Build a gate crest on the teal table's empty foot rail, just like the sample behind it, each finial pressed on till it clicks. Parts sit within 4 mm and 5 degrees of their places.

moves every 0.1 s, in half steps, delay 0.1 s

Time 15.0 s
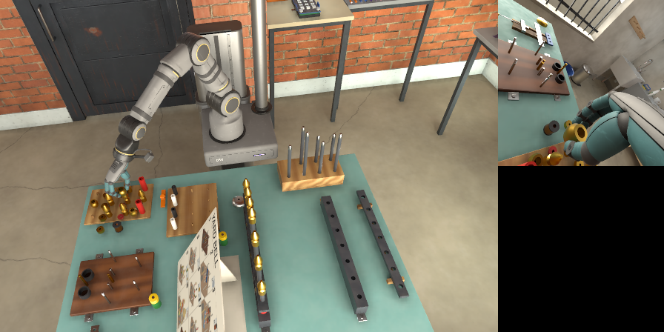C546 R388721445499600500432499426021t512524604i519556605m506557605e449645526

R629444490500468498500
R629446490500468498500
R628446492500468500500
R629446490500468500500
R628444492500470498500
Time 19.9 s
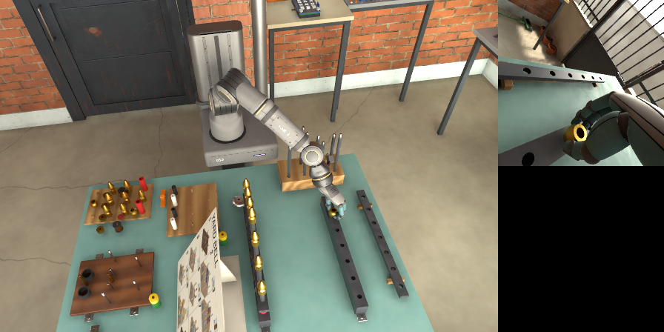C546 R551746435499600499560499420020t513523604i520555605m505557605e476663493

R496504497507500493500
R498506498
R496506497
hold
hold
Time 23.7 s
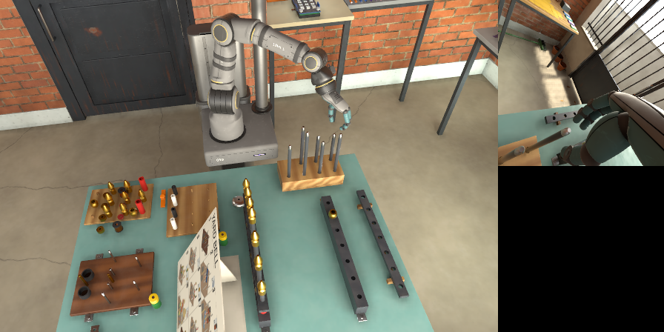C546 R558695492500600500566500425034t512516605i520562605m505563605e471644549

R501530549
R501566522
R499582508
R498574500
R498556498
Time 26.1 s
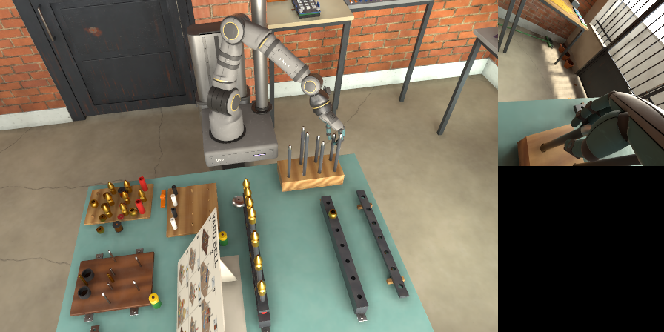C546 R559729498500600501567501426014t513526605i520553605m505552605e479646551

R499528496t500505500i500495500m500495500
Rt500504500i500495500m500496500
R498502500t501505498i499498499m500498499
Rt501509497i499497499m500497498
Rt501511496i499496498m500496498
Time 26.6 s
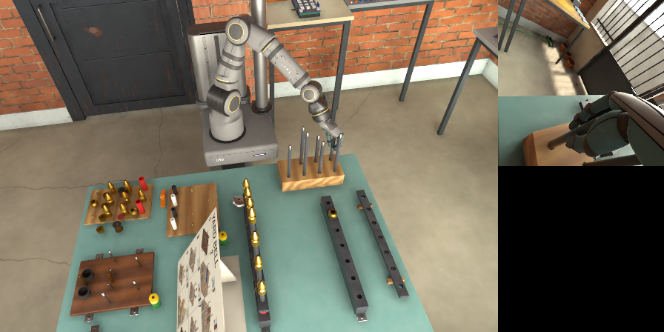C546 R559733498500600501567501426005t513531604i520549605m505548605e482646551

Rt501509498m500496498
Rt501513495
hold
hold
hold
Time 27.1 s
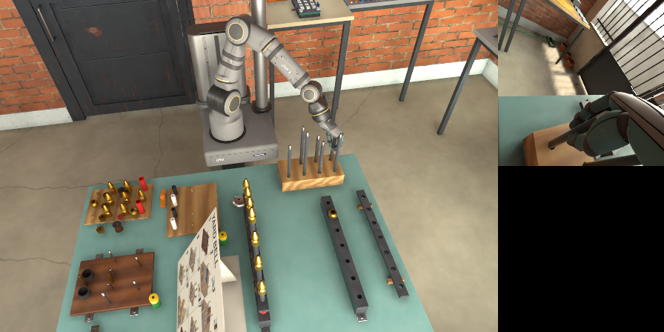C546 R559733498500600501567501426003t513533604i521550605m505548605e482646551

Rt501511496i498494498
hold
hold
hold
hold
R498488498
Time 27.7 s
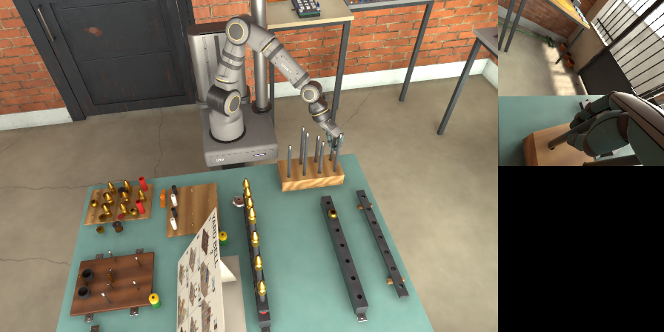C546 R559733498500600501567501426003t513533604i520550605m505548605e482646551

R498472498
R498442498
R498416498
R498390498502502500500
R501376494
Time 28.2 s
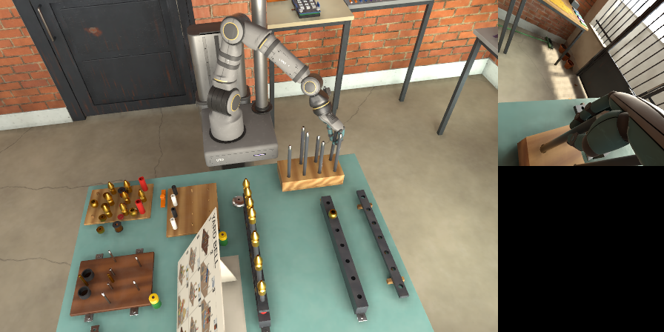C546 R559721497500600501567501426003t513533604i520551605m505548605e475644549

R506378485500506500500
R514392472500510500500e501500492
R526420457498516500500e529506492
R533446448500520500500e557512500
R543464437498524500500
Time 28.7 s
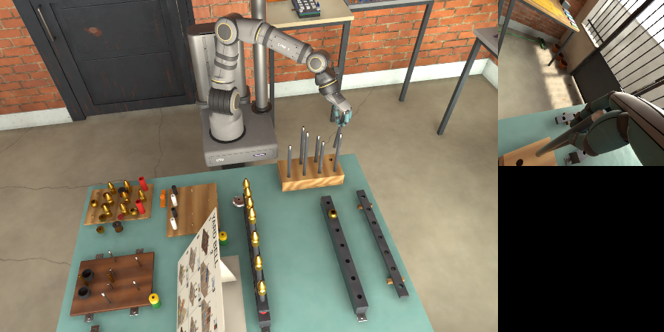C546 R563701492500600501561501421001t512535603i520552606m505545603e476644548

R554472419498532500500
R560480403498538500500
R551492392500542500500
R531508395500542498500
R499526403498540498500
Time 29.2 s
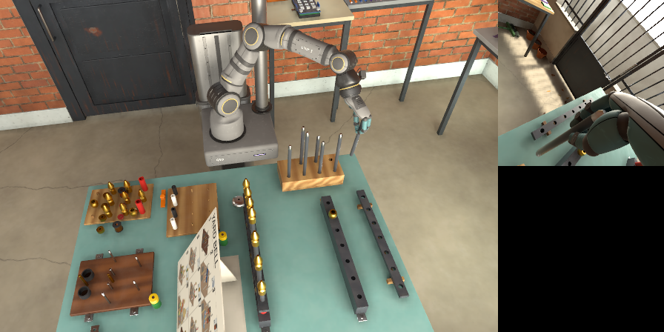C546 R574697474500600501538501408001t512535603i520552606m505545603e500655546

R470542413498538498500
R442560423496538499500
R421572428498536500500
R412580435498536500500
R411576439498534500500
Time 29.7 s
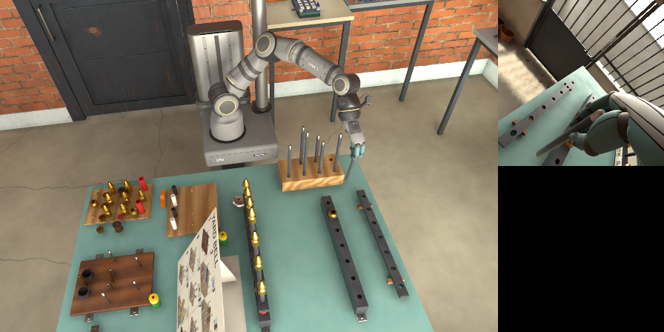C546 R563710457500600500512500401001t512535603i520552606m505545603e506660543

R423568447498530500500e511510493
R437554457498524500500
R456538470498516500500
R470524480498510500500
hold
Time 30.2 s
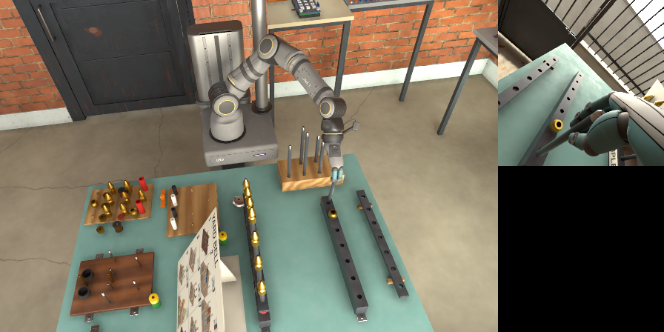C546 R551721449500600498496498400001t512535603i520552606m505545603e508662542

R492504497500502500500
R496500499
hold
hold
R496498499498500500500
R496496501496500497500
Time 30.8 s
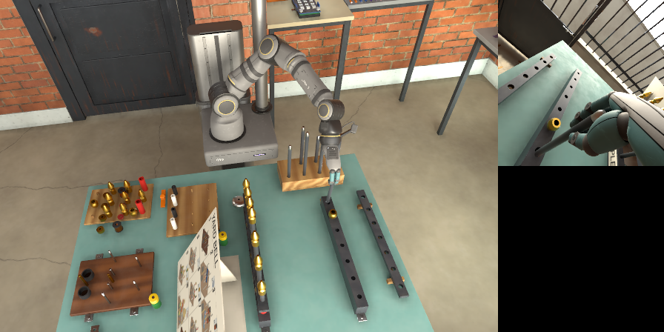C546 R550722449500600498495498400001t512535603i520552606m505545603e508662542

R494496501495500495500
R494494503493500495500
R494494501493500495500
R495494503493500495500
R496496501
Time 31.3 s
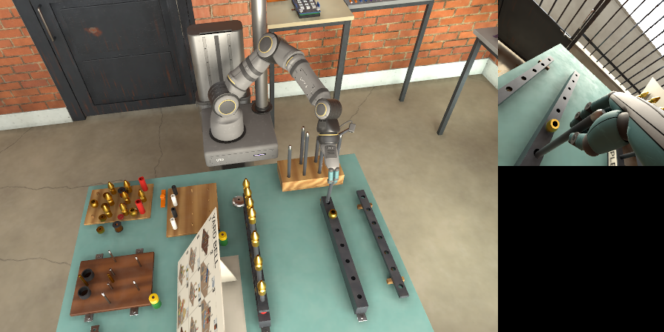C546 R549721449503600494495494400001t512535603i520552606m505545603e507661545

hold
hold
hold
R500498498
R503500496
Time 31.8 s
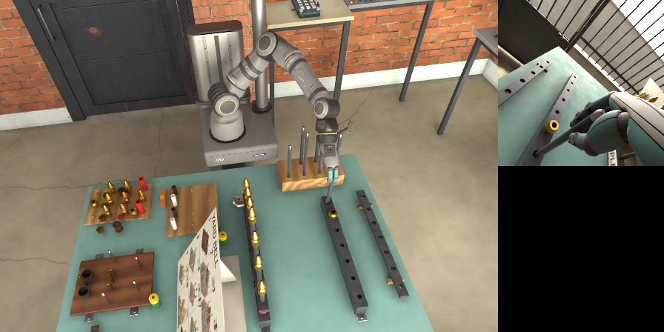C546 R549721449504600492494493400001t512535603i520552606m505545603e507661546

R503504496
R500508498
R498510498
R498510500
hold
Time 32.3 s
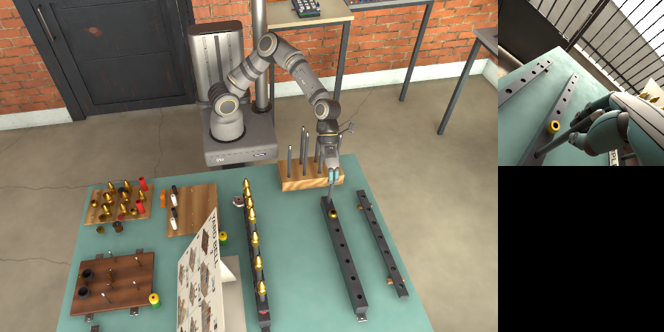C546 R550722449504600492494493400001t512535603i520552606m505545603e508662545

hold
hold
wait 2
R498506498
R496516497
R496532497
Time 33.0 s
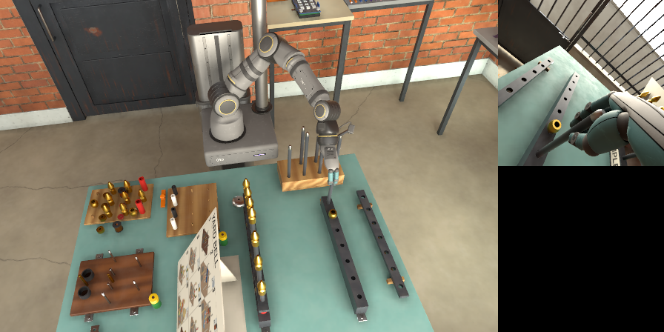C546 R550724449504600492495493400001t512535603i520552606m505545603e508662545

R496542497
R496540497
R496532497
R496518497
hold
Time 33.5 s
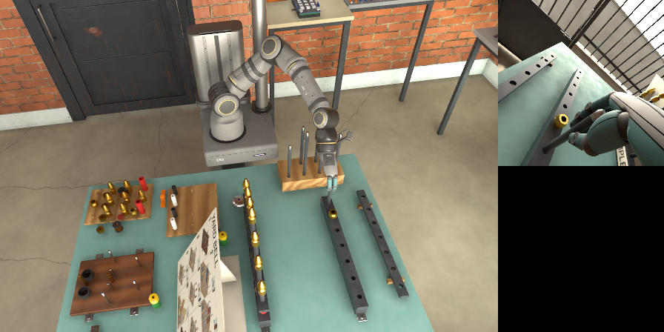C546 R549731449504600493495493400001t512535603i520552606m505545603e510664545

hold
R498500500
hold
Rt501507497i499494498
Rt500502499i500498499
Rt500499500i500501500m500501500
Rt500499500m500502500
Rt500498500i499502500m500503500
Rt500497500i499502500m500503500
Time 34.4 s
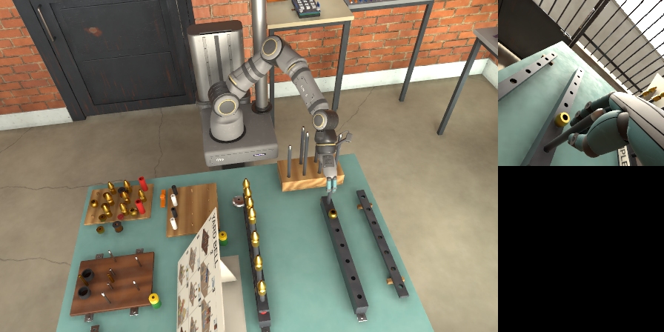C546 R549732449504600492495493400004t512533603i521555606m505546603e510664545

Rt500493501i500505500m500507501
Rt500487501i500509499m500511501
Rt500482501i500510500m500516502
Rt501480501i499514500m500518502
Rt501481500i500516500m500519501
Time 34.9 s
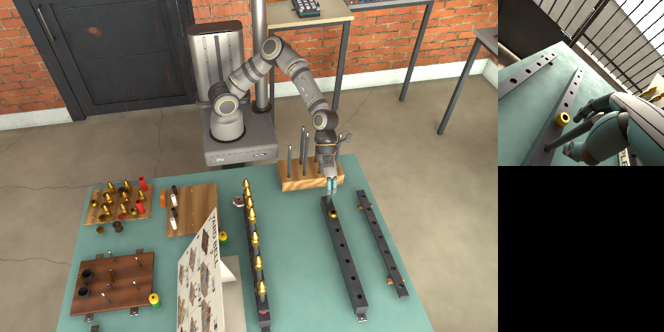C546 R549732449504600492495493400038t512515605i520567606m505564605e510664545

Rt501483500i500519499m500516501
Rt500481499i500514499m500518500
Rm500515499
hold
Rt500497499i500503499
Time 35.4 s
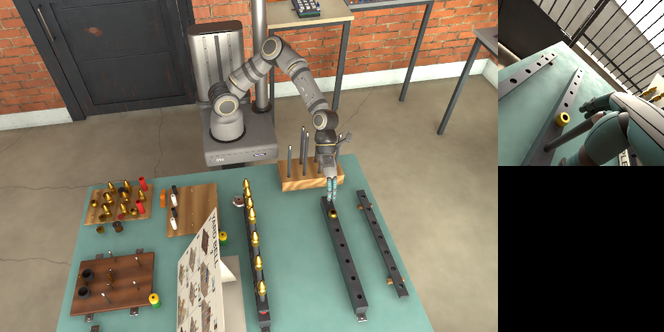C546 R549732449504600492495493400081t513491604i520587605m505589605e510664545

hold
Rt500499500
hold
hold
hold
Rt500503501i500493501m500497500
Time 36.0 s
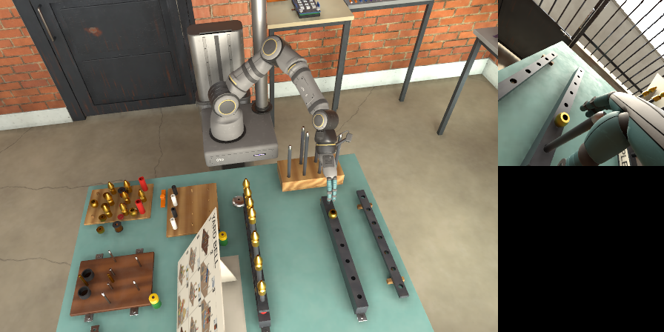C546 R549732449504600492495493400081t513489603i520589604m505590605e510664545

Rt500508501i500488501m500491500
Rt500511501i500485501m500487500
Rt500512500i500487500m500487500
Rt500511500i500488500m500488500
Rt500512500i500488500m500488500
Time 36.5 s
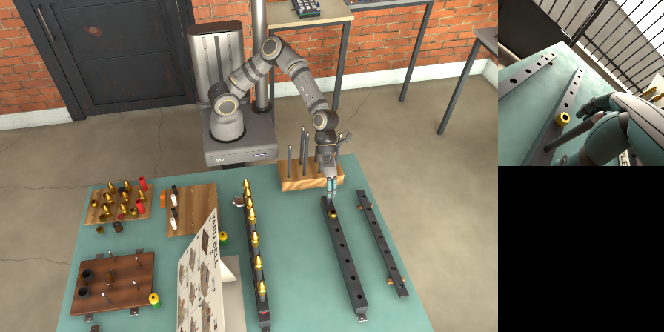C546 R549732449504600492495493400055t513504605i520570605m505574605e510664545

Rt500513500i500488500m500488500
Rt500512500i500495500m500488500
Rt500510500i500495500m500493500
Rt500503500i500497500m500495500
Rt500504500m500497500
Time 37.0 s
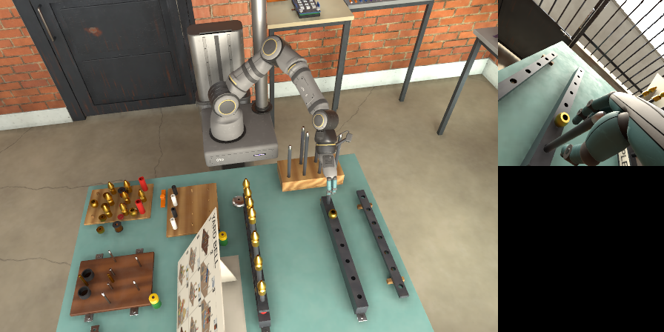C546 R549732449504600492495493400027t513519605i520558605m505559605e510664545

Rm500499500
Rt500508498i500496499m500496499
Rt500502500i500499500m500499500
R498498498
R498484498t500498501
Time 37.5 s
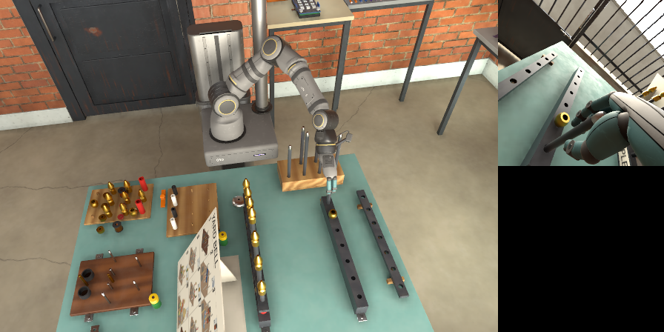C546 R549732449504600492495493400020t513523604i520556605m505556605e510664545

R498464498i500501500
R498430500
R494404499
R484398502500500498500
R467412504500498498500
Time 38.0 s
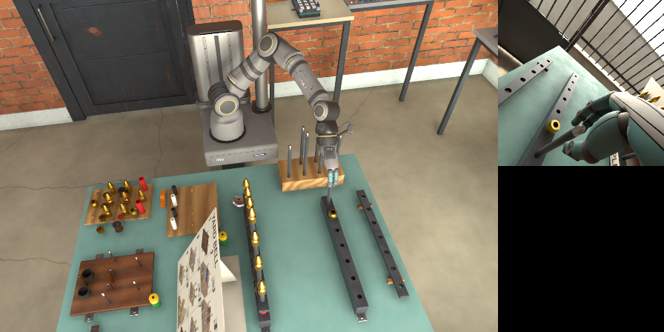C546 R549718449505600492495493400021t513522605i520556605m505556605e506660546

R442446508503496494500
R417474513503494494500
R391496517503494490500
R372506519503492490500
R360512521503492490500
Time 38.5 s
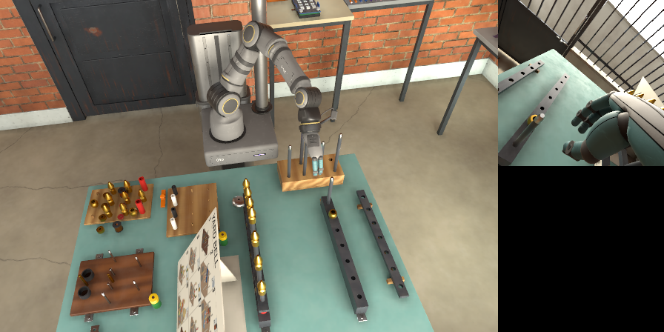C546 R532711452510599494498494400021t513522605i520556605m505556605e491650550

R356516522503490490500
R356516522503492490500
R356514522504492488500
R356510522506492489500
R354508522504492488500
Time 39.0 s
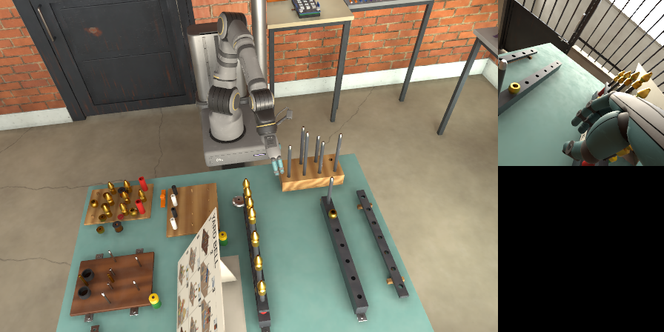C546 R502714457519598497504496400021t513522605i520556605m505556605e471645556

R356510522504492488500
R356510520504492488500
R357512514504490488500
R356514508504490488500e470496486
R355520500503492490500
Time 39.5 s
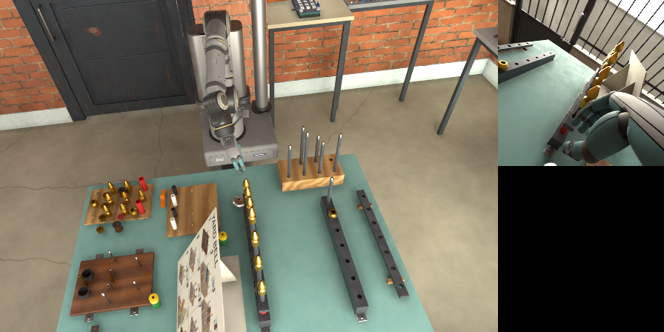C546 R473717461527596502511498401021t513522605i520556605m505556605e459645559

R356524492503492490500
R357528486503492490500
R357532482503492490500
R356532478503492490500
R358534478503492490500
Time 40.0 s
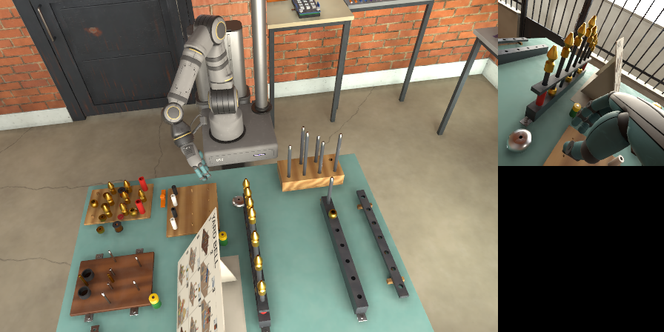C546 R444723459535593506517500401021t513522605i520556605m505556605e456642540

R358534476501490490500
R358534478501492490500
R358534478501492490500
R360534479503492490500
R364536479504490488500
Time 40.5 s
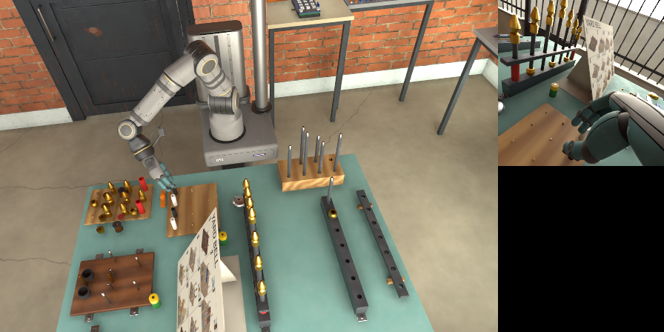C546 R414729455542590510523500403021t513522605i520556605m505556605e447652507

R370534480504492488500
R383532484503492490500
R403526487501494492500
R431518490
R452510493500498498500
